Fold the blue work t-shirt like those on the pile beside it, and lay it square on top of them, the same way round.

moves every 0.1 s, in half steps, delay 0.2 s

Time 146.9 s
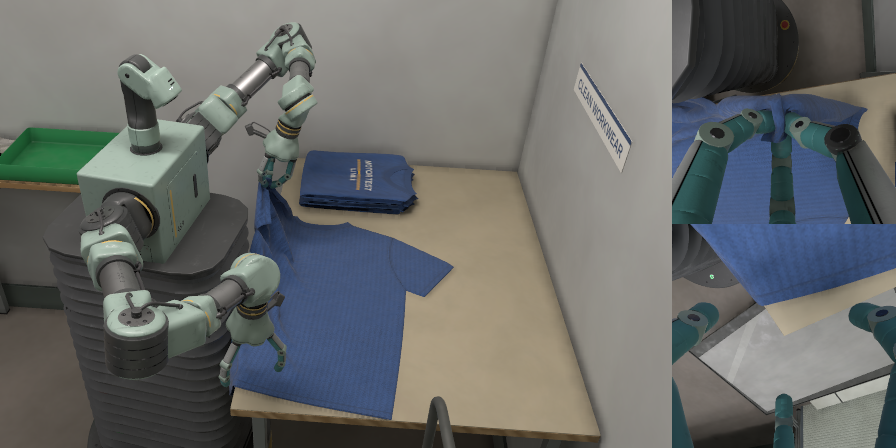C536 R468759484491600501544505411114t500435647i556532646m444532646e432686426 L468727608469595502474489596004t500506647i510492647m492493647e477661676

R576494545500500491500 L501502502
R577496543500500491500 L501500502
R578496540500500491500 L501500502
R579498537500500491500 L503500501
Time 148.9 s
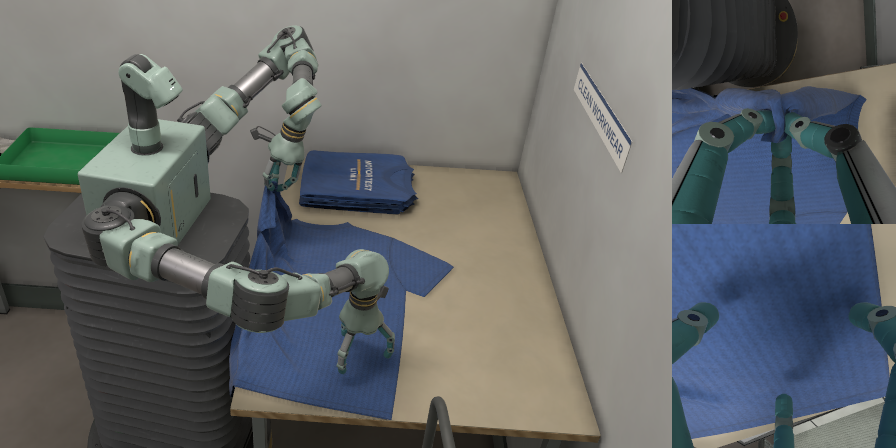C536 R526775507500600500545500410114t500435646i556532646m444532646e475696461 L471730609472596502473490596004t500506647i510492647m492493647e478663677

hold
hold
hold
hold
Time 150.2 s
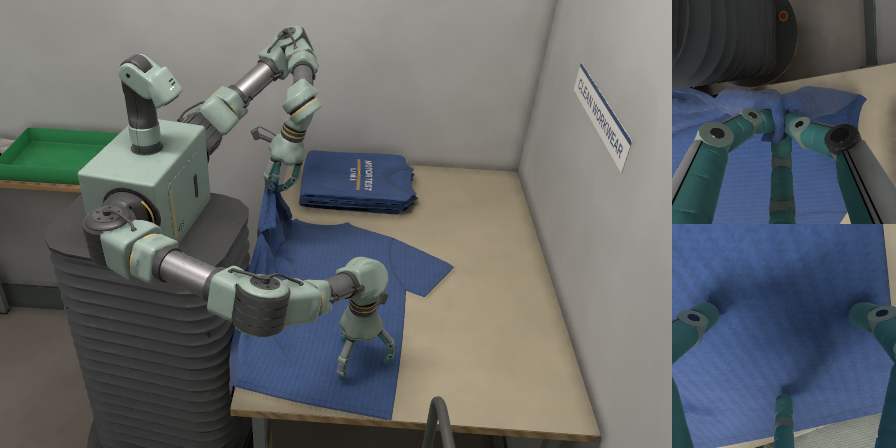C536 R526779507500600500545500410114t500435646i556532646m444532646e475699462 L472730609472596502473490596004t500506647i510492647m492493647e478663677

R497502499
R497502499
R497502499
R497502499
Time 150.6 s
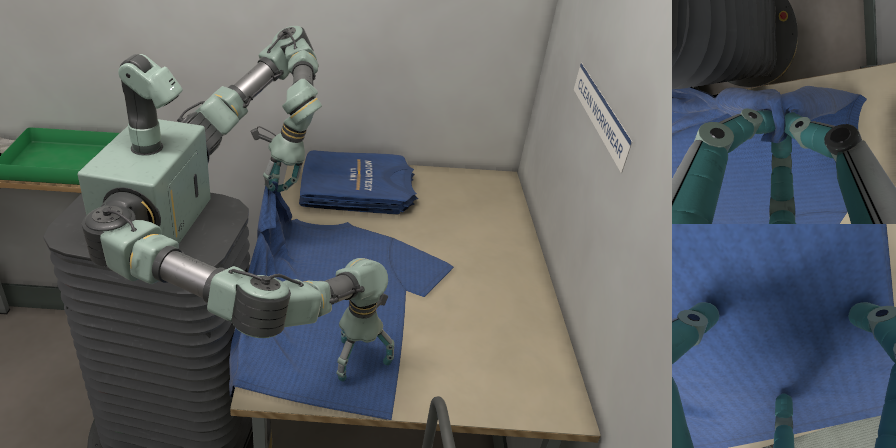C536 R526780507500600500545500410114t500435646i556532646m444532646e475700462 L472730609472596502473490596004t500506647i510492647m492493647e478663677

R497502499
R497502499
hold
hold
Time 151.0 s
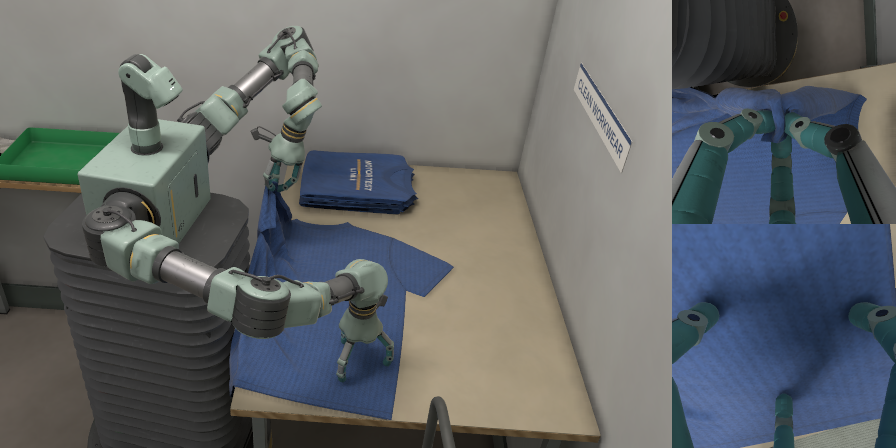C536 R525781507500600500545500410114t500435646i556532646m444532646e475700462 L472730609472596502473490596004t500506647i510492647m492493647e478663677

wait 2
R502498499
R504500500
R508500502500498500500
R513500502
R517500502500496500500
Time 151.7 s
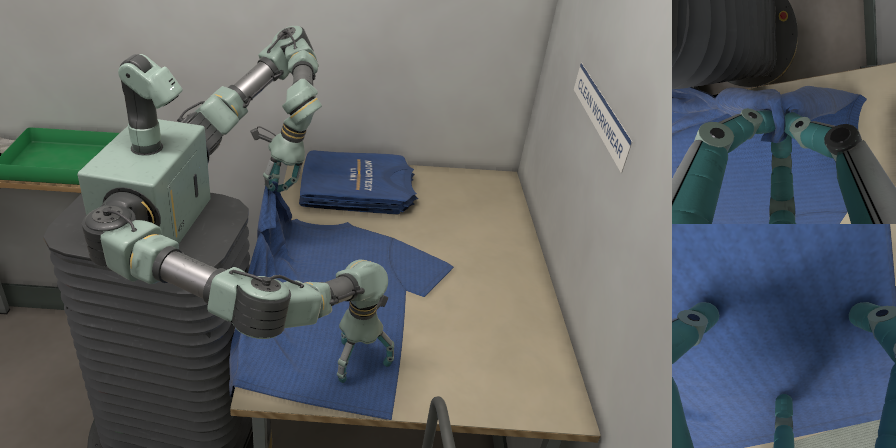C536 R526781507500600500545500410114t500435646i556533646m444532646e476701462 L472730609472596502473490596004t500506647i510492647m492493647e478663677

R522500502500496500500
R523500506500494500500
R525500505500494500500
R525500505500494500500i501500501
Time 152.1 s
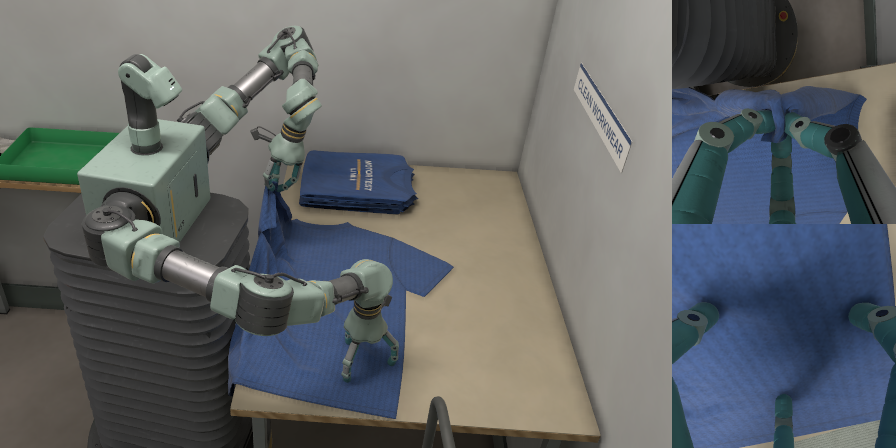C536 R529781508500600500546500411114t500435646i556533646m444532646e477701464 L472730609472596502473490596004t500506647i510492647m492493647e478663677

R527502504m500501501
R525502505500494500500
R525502505
R525502505500494500500m501500500
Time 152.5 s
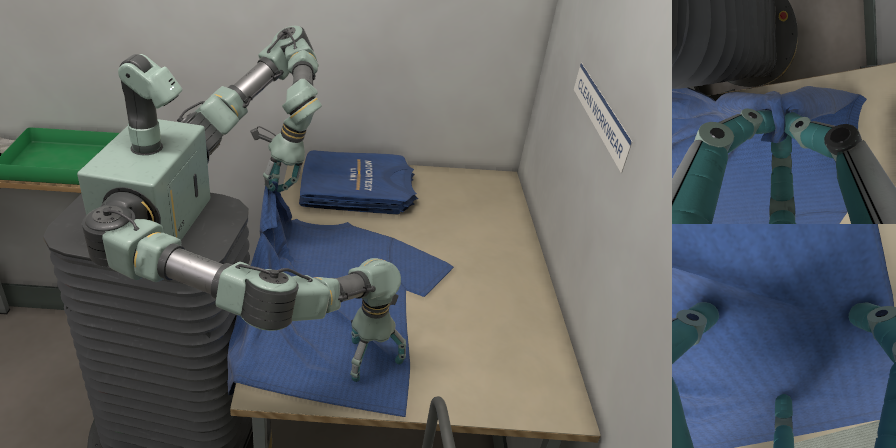C536 R533781509500600500549500413114t500435646i556533647m443532646e479701468 L472730609472596502473490596004t500506647i510492647m492493647e478663677

R527502504m502500500
R527502504501494502500
R525502505501494502500i501500499
R525502505501494502500
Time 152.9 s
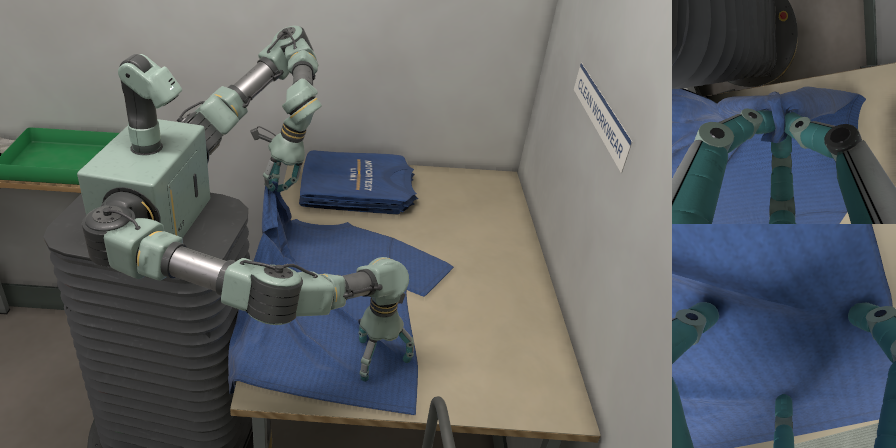C536 R538781510501600500551499414114t500435646i556533647m443533647e481702472 L472730609472596502473490596004t500506647i510492647m492493647e478663677

R525502505500494500500i502500499
R525500505
R525500505500494500500i502500500m502500500
R522502504
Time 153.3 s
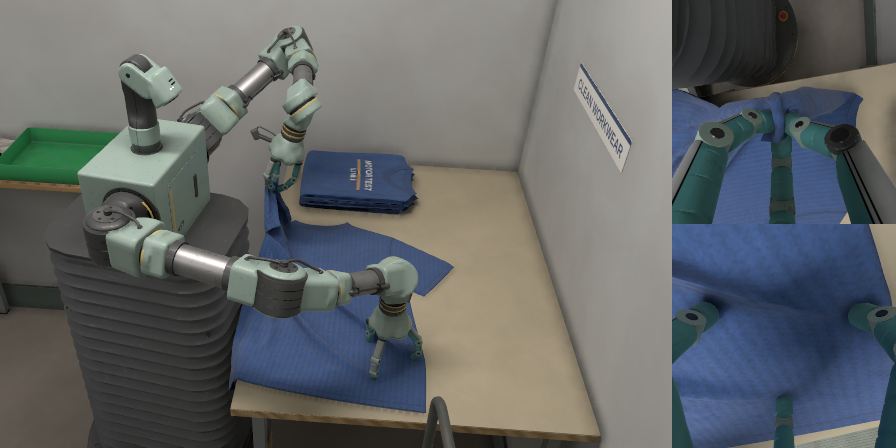C536 R543781510500600500554500416114t500435646i556532646m443533647e483703477 L472730609472596502473490596004t500506647i510492647m492493647e478663677

R518502504
R513500502500498500500t500501500m501500500
R507500501500498500500
hold
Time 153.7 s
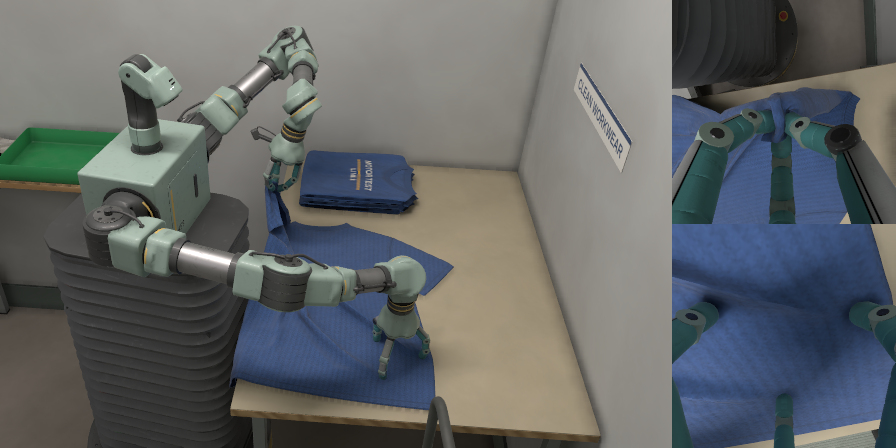C536 R547781511500600500556500417114t500435646i557532646m444533647e485704483 L472730609472596502473490596004t500506647i510492647m492493647e478663677

hold
hold
R497500499i500501501
hold
Rt500500501m500499500
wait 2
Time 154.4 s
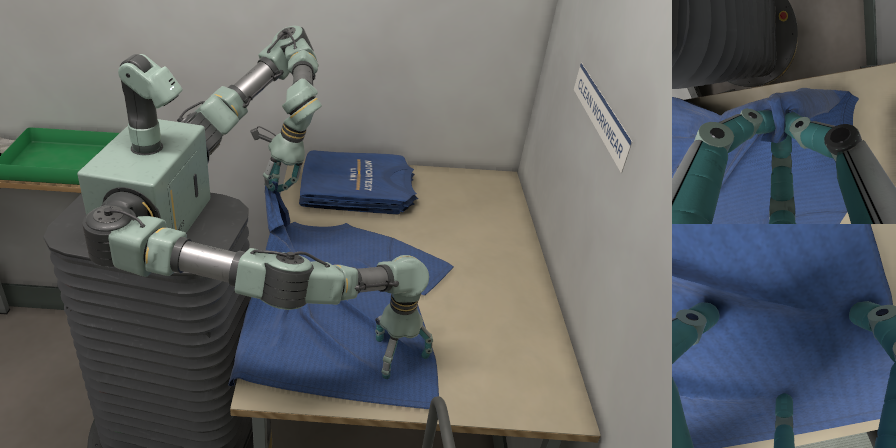C536 R548781512500600499556499417114t500435647i556532647m444532647e485704484 L472730609472596502473490596004t500506647i510492647m492493647e478663677

R498502496500498500500m500501500
R501502497
R506502494501494502500
R512500493501492502500t500501499i500501499
R516502492501490502500m499501500
R517502493500490500500
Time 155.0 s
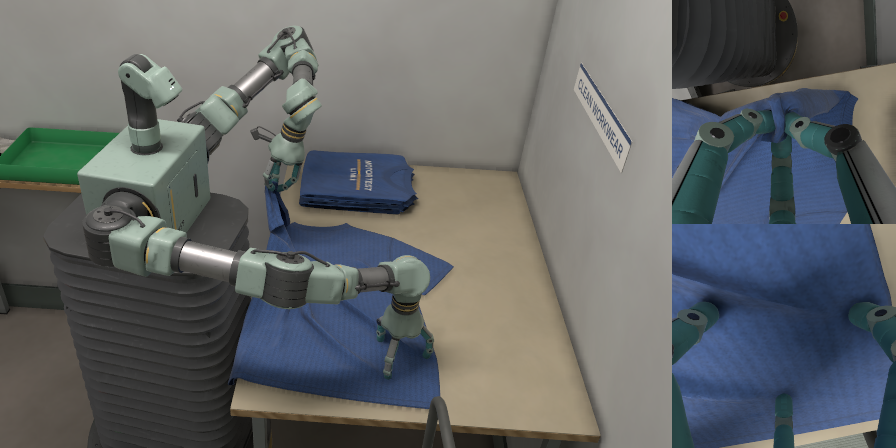C536 R549781511500600500558500418114t500435647i556532647m444532647e485705485 L472730609472596502473491596004t500506647i510492647m492493647e478663677

R516502492500490500500
R517500493500490500500i501500500
R518500491500490500500
R518502491502490499500i502500500m501501500
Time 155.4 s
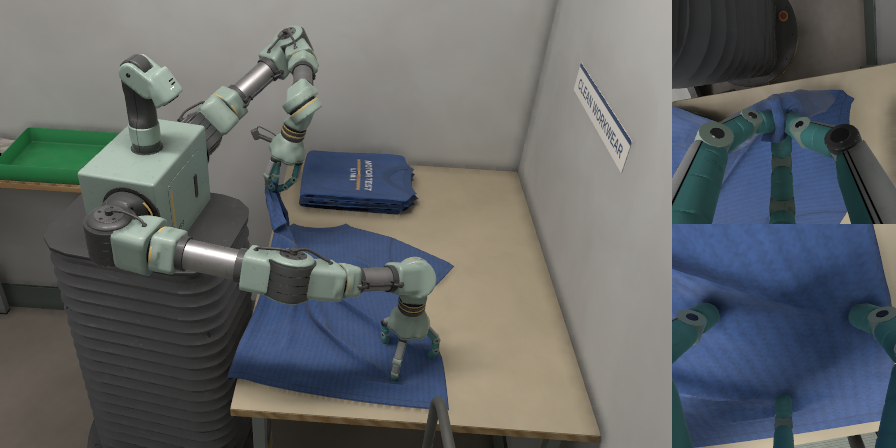C536 R553781510500600500562500422114t500435646i555533646m443532646e486706489 L472730609472596502473491596004t500506647i510492647m492493647e478663677

R514502492502490499500
R511500494
R504500495500494500500t500499500
hold
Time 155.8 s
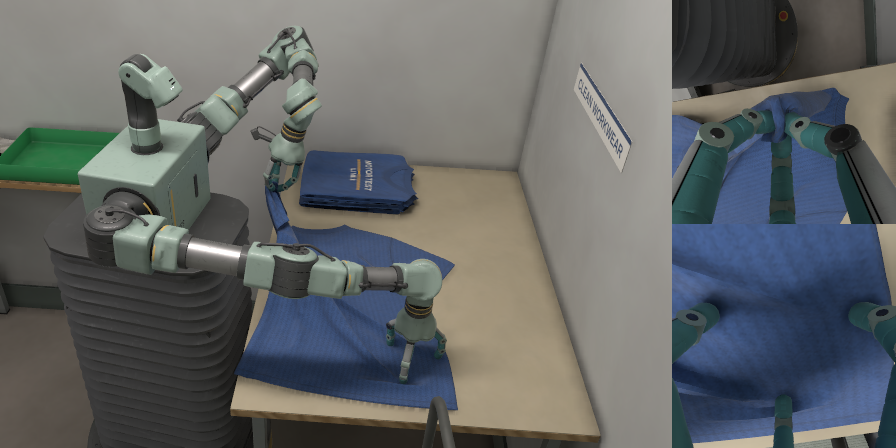C536 R556781509500600500566500425114t500435646i556532646m443532646e487708496 L472730609472596502473491596004t500506647i510492647m492493647e478663677

Rm502501500
hold
Ri501501501m502501501
hold
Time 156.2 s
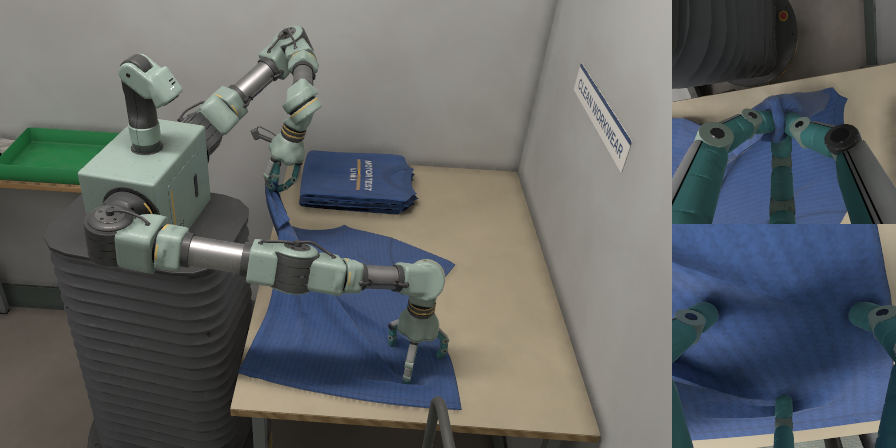C536 R557781509500600500568500426114t500434646i557532646m444533646e488709500 L472730609472596502473491596004t500506647i510492647m492493647e478663676

Rt500501501
Rt500501500m501500500
R492502498
hold
L499504498
Ri500501499 L503512496
L507522496502498499500
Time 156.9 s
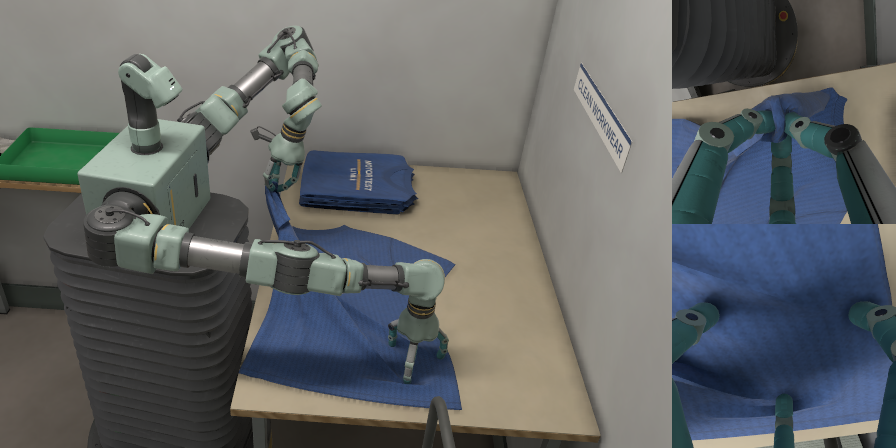C536 R557781509501600500568500427114t500435646i557532647m444533647e488709500 L472730609472596502473491596004t500506647i510492647m492493647e478663676

L509528495
R490496498i500501500 L511534494501500497500
R489490497501502502500 L511536494
R489482497 L511534494499500498500
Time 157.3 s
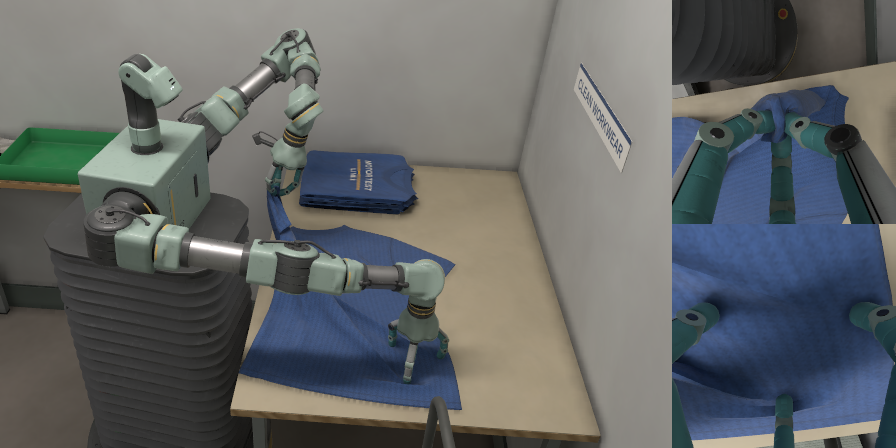C536 R557782509500600500568500427114t500435646i557533646m444533646e488709500 L473734609472596502473490596004t500506647i510492647m492493647e480664676

R487472498502504499500 L509528495
R486466499502506499500m499500500 L505518497
R483462498i500499500
R485462497500506500500
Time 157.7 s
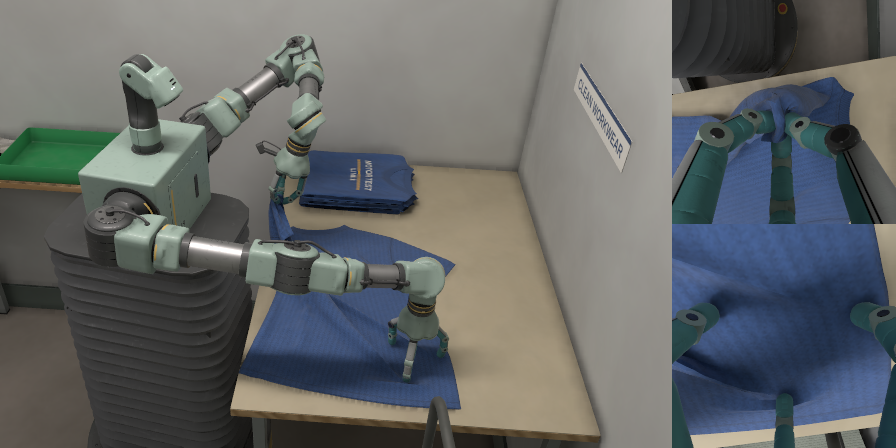C536 R557779509500600500567500426114t500435646i557533646m445533647e488708498 L475740608473596502473490596004t500506647i510492647m492493647e482668675

R487464498
R488468499500504500500
R490474498500504500500
R492482498
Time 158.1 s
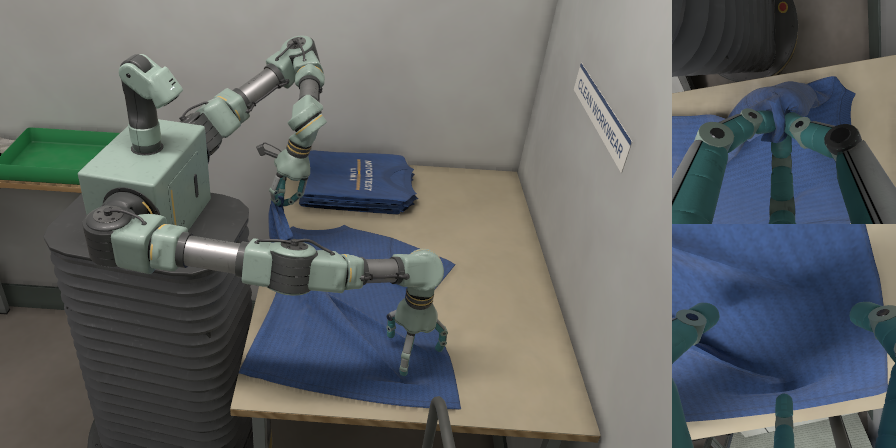C536 R555774509500600500565500424114t500435646i557533646m444533647e487703492 L475741608473596502473491596004t500506647i510492647m492493647e483669675

hold
hold
hold
hold
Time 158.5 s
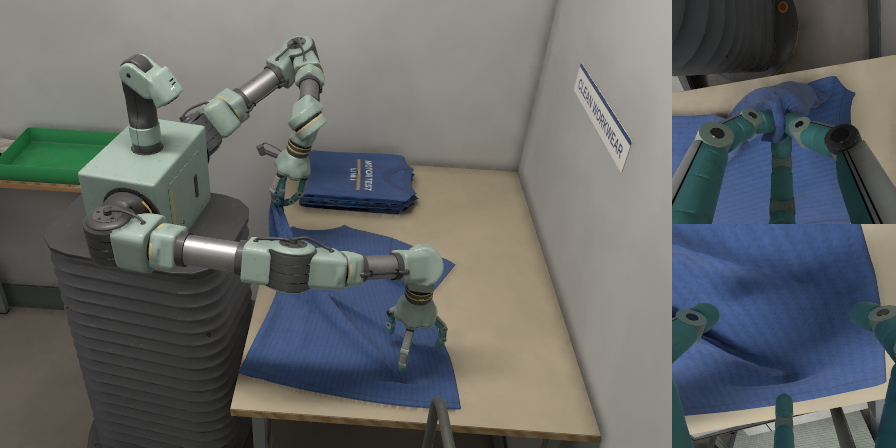C536 R555771509500600500563500423114t500435646i557533646m444533647e487700491 L475741608473596502473491596004t500506647i510492647m492493647e483669675

hold
hold
R493498499
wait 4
R490494498500504500500t500502500i497499500m502499500
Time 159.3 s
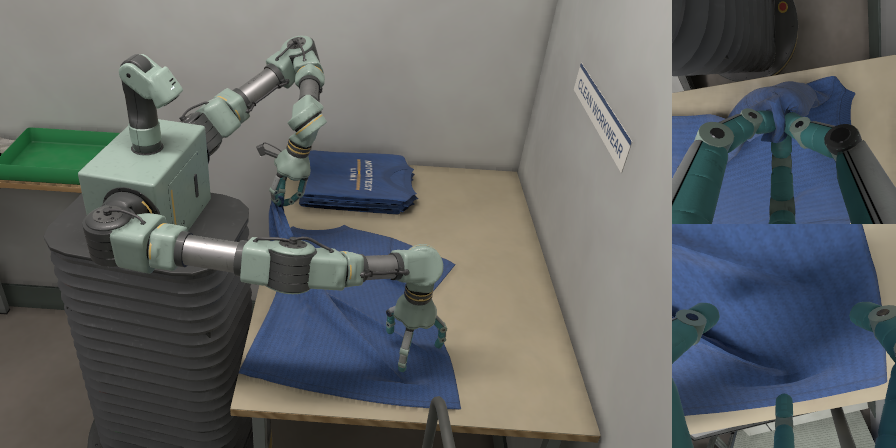C536 R555771509500600500564500423114t500435646i557533646m444533647e487700490 L475741608473596502473491596004t500506647i510492647m492493647e483669675

R485492497500508500500t500511500i490494500m509494500
R478490496500512500500t500512500i489494500m510494500
R471490493500518500500i489494500m510494500
R462488493500524500500t500504500i489494500m510494500
R455484492500528500500t500503500i489494500m510494500
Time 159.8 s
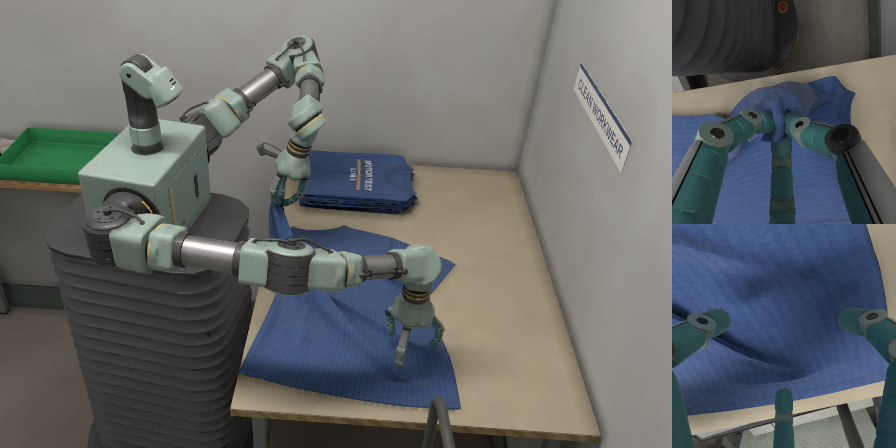C536 R553770508500600500560500420093t500446646i547527646m452528647e486699488 L475741608473596502473491596004t500506647i510492647m492493647e483669675

R449482493500534500500t500505500i490494500m510494500
R445482491500538500500t500507500i490494500m510494500
R441482491500542500500t500512500i490494500m511494500
R440482489501542502500t500512500i490494500m511494500
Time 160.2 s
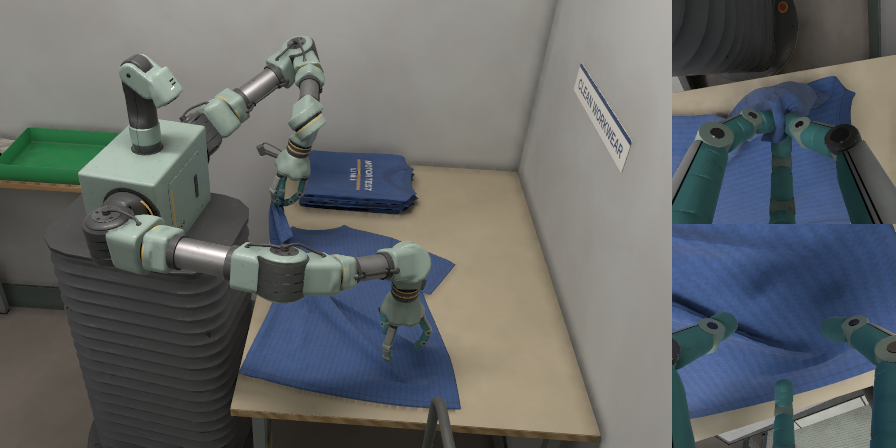C536 R546768508500600500546500411072t500451646i535521646m464521647e484696479 L475741608473596502473491596004t500506647i510492647m492493647e483669675

R438482490501544502500t500512500i495497500m509495500
R438484490501544502500t500512500i496497500m505497500
R438484490500544500500t500505500i499499500m501499499
R441486491500544500500t500506498i489494496m510494496
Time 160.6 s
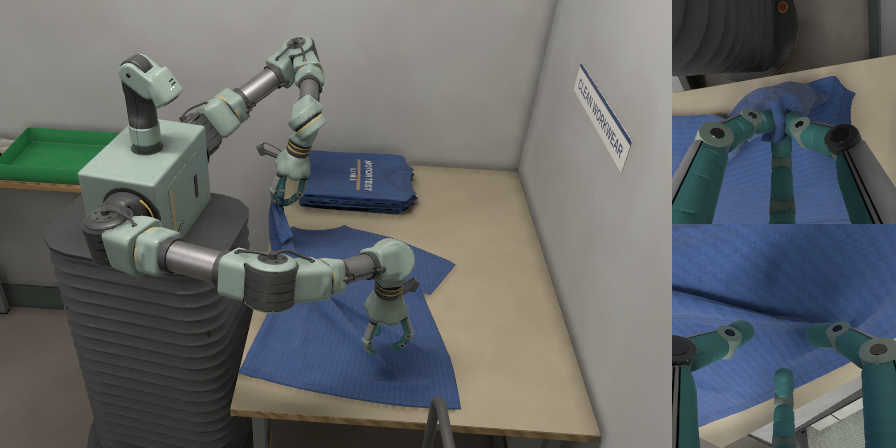C536 R537766506500600500524500403045t500466646i526515647m476514647e479692469 L475741608473596502473491596004t500506647i510492647m492493647e483669675

R441488491500544500500t500503500i498499500m501499500
R441490491500544500500t500505499i494497498m506497498
R441490491500542500500t500513496i486492494m514492494
R441492491500542500500t500500501i499500500m500500501
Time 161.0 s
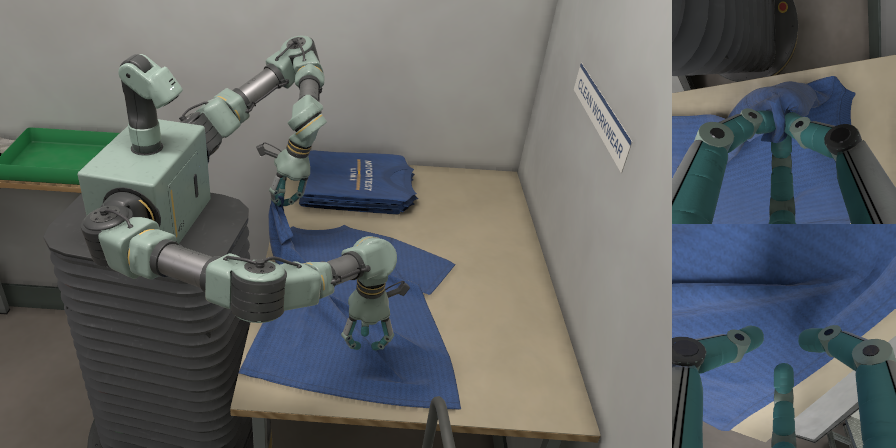C536 R528764505500600500499500400032t500473646i520511645m481511645e475690461 L475741608473596502473491596004t500506647i510492647m492493647e483669675

R440492494501544502500t500497502i507504503m493504503
R442494493501544502500
R442494493501544502500
R442498493500544500500
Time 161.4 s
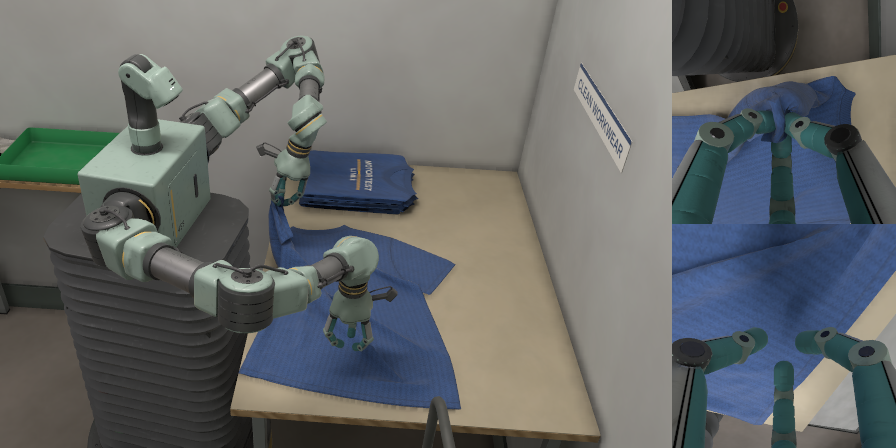C536 R518763503500600500475500403029t500475646i519511645m482511646e470690455 L475741608473596502473491596004t500506647i510492647m492493647e483669675

R443498494500544500500
R441500495500544500500
R443500494500542500500
R443500494498542501500
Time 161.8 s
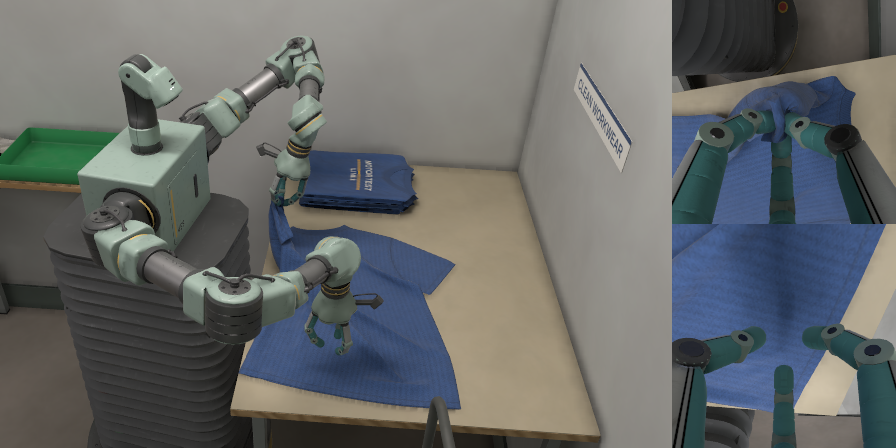C536 R509763503500600500452501412035t500475646i522513646m478512646e466691449 L475741608473596502473491596004t500506647i510492647m492493647e483669675

R443502494499544503500
R443502494501544502500
R443504494500544500500 L497498499
R443504494500542500500
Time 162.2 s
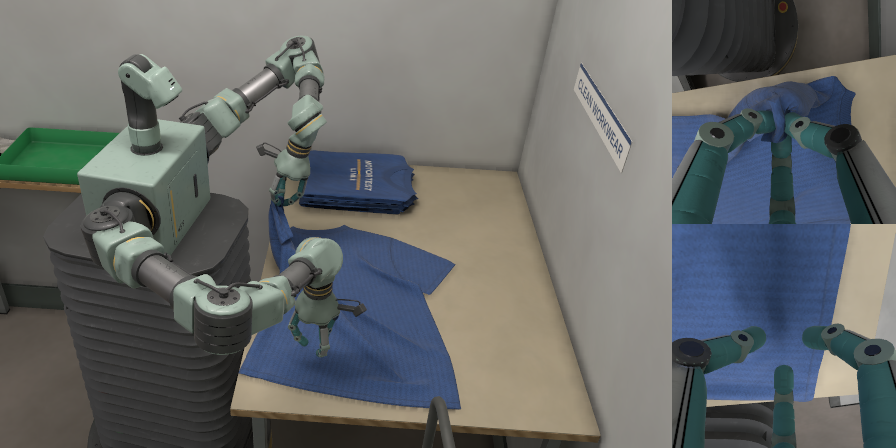C536 R500763502500600500433500426035t500474646i522513646m478512646e462692445 L475741608473596502473491596004t500506647i510492647m492493647e483669675

R443504494500544500500
R443506494500544500500
R444506496500544500500
R444508496500542500500
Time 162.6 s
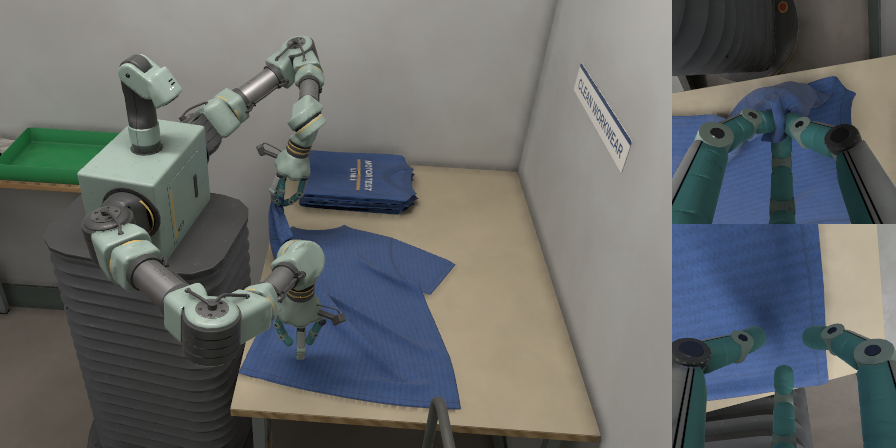C536 R491764501500600500417500445035t500474646i522513646m478512646e458695441 L475741608473596502473491596004t500506647i510492647m492493647e483669675

R444508496500542500500
R444510496500544500500
R446512497500544500500
R446512497499542503500
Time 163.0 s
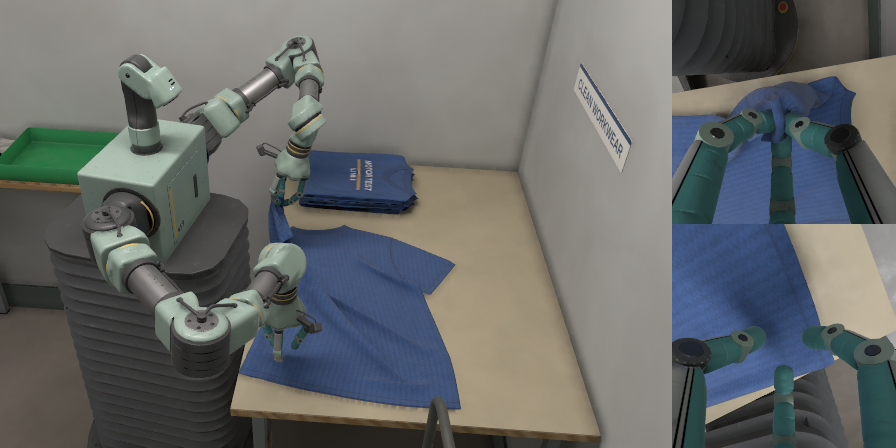C536 R482766500500600500406501466035t500474646i522513646m478512646e453698437 L475741608473596502473491596004t500506647i510492647m492493647e483669675

R449512498499538503500
R453510498500536500500
R461510498500530500500
R467508497500526500500
